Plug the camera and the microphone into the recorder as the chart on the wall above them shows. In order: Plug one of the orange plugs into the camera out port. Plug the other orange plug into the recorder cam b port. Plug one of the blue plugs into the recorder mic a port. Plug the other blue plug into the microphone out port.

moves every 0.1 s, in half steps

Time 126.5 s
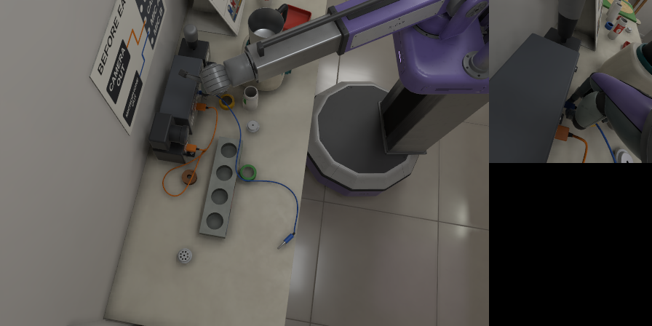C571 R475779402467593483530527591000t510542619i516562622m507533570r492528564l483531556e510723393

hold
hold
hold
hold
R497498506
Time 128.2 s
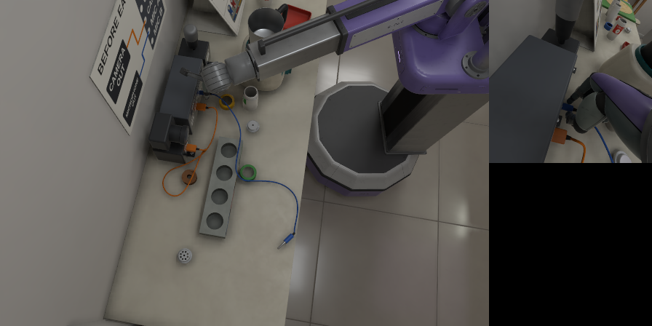C571 R476779403467593483530527591000t507536619i516565623m507533570r492528565l483531557e511722394

R516468496501500501500
R514468489504498501500t501501500m500500502r500500501l500500501
R510476476511496503500t504495502m500501507r500500503l500500506
R504486462520492506500t505493503m500501511r499502509l500500505
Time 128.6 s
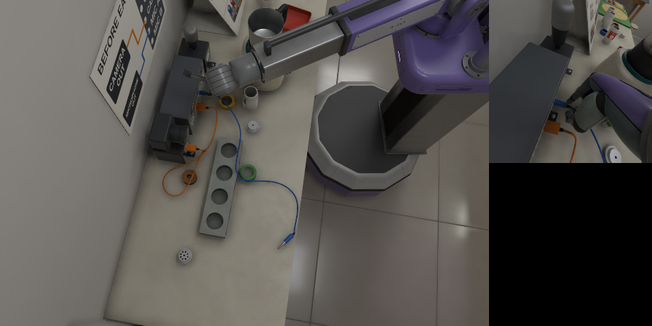C571 R479773399466593488528522593000t510535620i516565623m507533575r492528568l483531560e514718390

R503492455525490508500t505494503m500501506l500501509
R501494450528488508500m500502508r499501505l500500504
R501494453525488508500t502499501m500502507r500501503l499501507
R503496458521490507500r500501503
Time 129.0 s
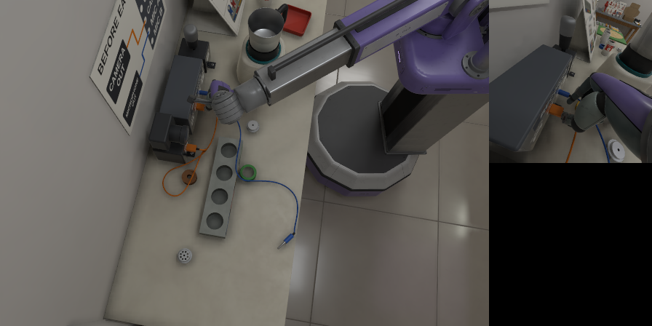C571 R479772390461592502519506598004t514531622i516565623m507535585r492530576l482531567e517722375

R504502462516494504500l500501504
R503512466508498503500r500501502l500501502
R503518475
R503520486
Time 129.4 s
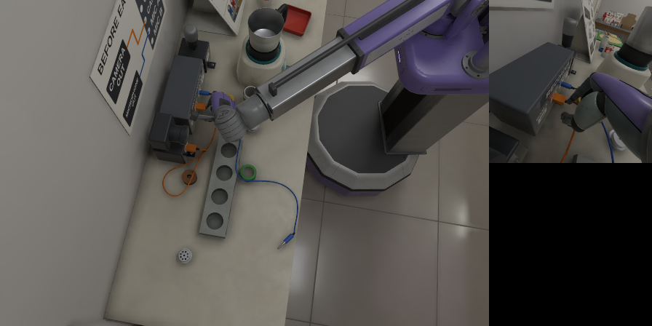C571 R479774383460591507518500598004t514531622i516565623m507536586r492532578l482532570e519726366

R501520496500500500500
R500518500t501499500
R499510501
R496502501
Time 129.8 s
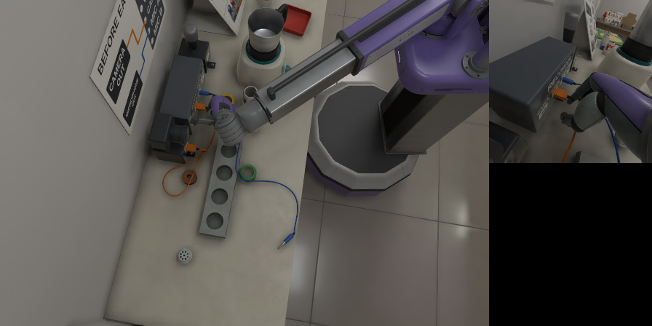C571 R478778383460591507517500598005t515530622i516565623m507536586r492532578l482532570e518730365

R493498504
R493498504
R493498504
R494498503
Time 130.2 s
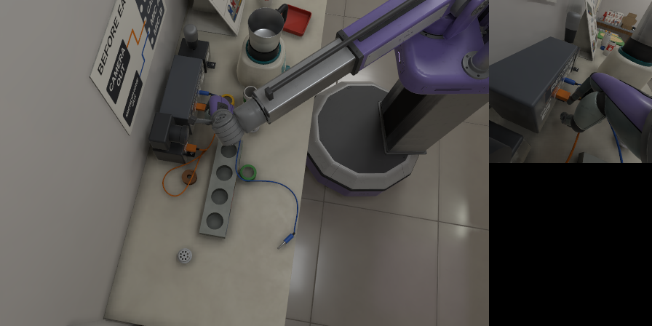C571 R477778383460591507518500598004t515530622i515564622m507536586r492532578l482532570e517730365

R494498503i500501500
hold
hold
R501496504i500502500
R507492501
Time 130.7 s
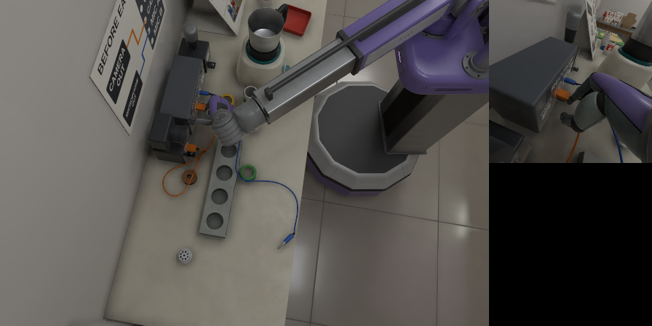C571 R477778383460591507518500598004t515530622i515564622m507536586r492532578l482532570e517730365

R510480499500500500500
R510468496
R510466493501494501500i500499500
R511470491503488503500i500499500
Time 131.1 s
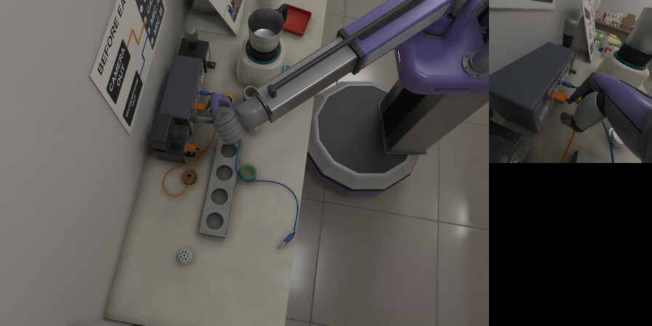C571 R479773382460591507516500599005t515530622i515565623m507536586r492532578l482532570e519725364

R515476484504480507500
R518482479507472510500
R521484476509466511500
R523486474509464511500
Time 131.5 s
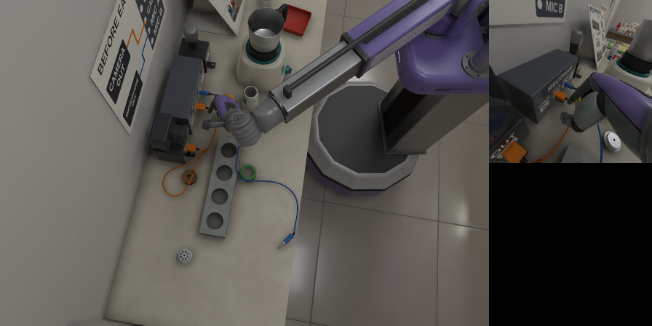C571 R482769377454589503498495600005t515530622i515565623m507536586r492532578l482532570e529724363

R523486474509464511500
R521486473510464510500
R521486473509464508500
R521486473509464508500
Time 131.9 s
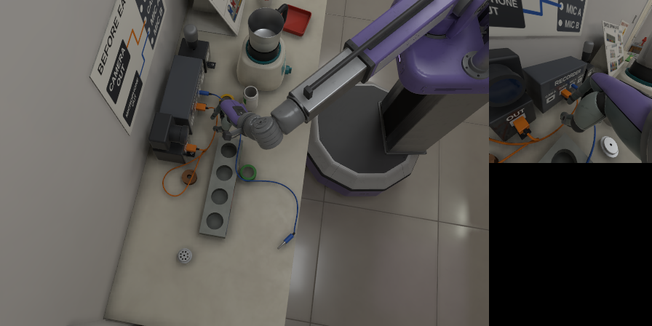C571 R486766371448585496473488596005t515530622i515565623m507536586r492532578l482532570e542725363

R523484474507464510500
R520484474509464508500
R520484474509464508500
R518484473509464508500
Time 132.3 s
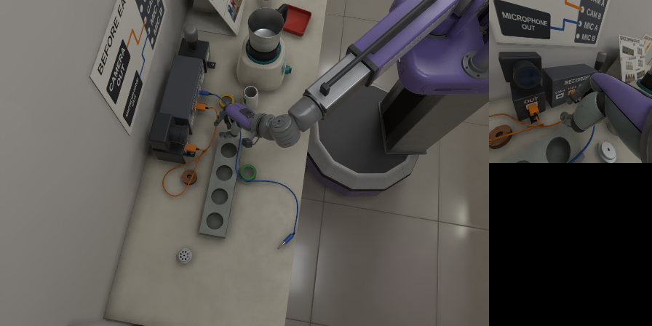C571 R489763365445583488451479584005t515530622i515565623m507536586r492532578l482532570e552726366

R517482474509464508500
R515482476507464507500
R517482474507462507500
R517484474507462507500
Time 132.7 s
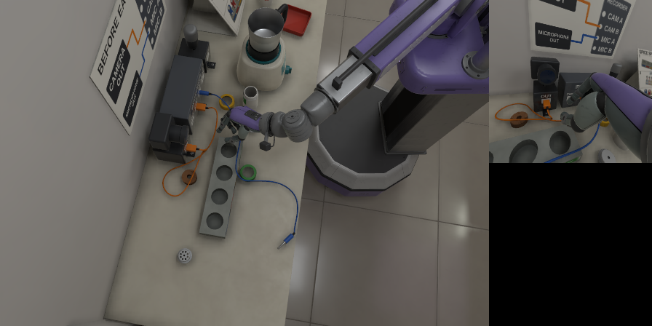C571 R493760359446581479432472567005t515530622i515565623m507536586r492532578l482532570e559725370

R515484473510464507500
R515484473510464507500
R517484474510464504500
R518486476510464504500
